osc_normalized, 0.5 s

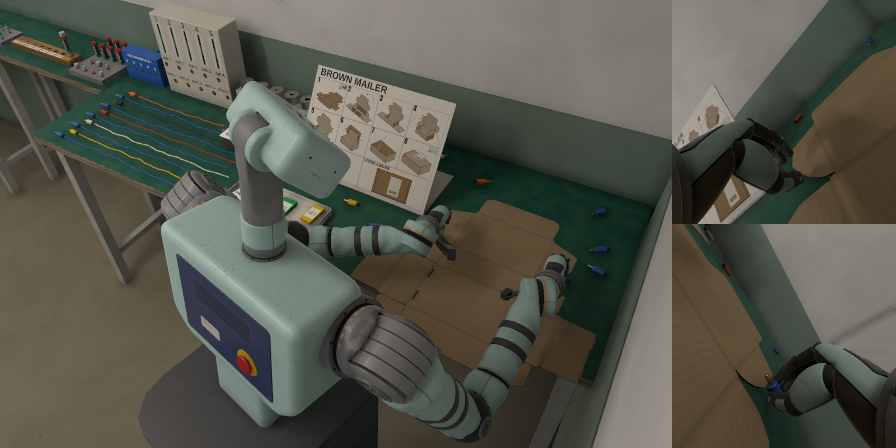R 643 -257 31, 54 -10 -84, 82 27 50, 9, tips 13 27 104, 18 50 105, 3 48 105. L 598 37 33, 44 15 -88, -84 -27 -47, 20, tips 13 -23 105, 18 -56 106, 4 -55 105. Base. Camera -279 -512 1037, 49 53 -70, 70 -72 -5

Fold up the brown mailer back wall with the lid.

[0.017, -0.051, 0.014, -0.032, 0.083, 0.028, 1.00, 0.000, 0.000, 0.000, 0.000, 0.000, 0.000, 0.000, 0.000, 0.000, 0.000, 0.001, 0.002, 0.000, 0.000, 0.000, 0.50, 0.000, 0.000, 0.000, 0.000, 0.000, 0.000, 0.000, 0.000, 0.000, 0.000, 0.000, 0.000]
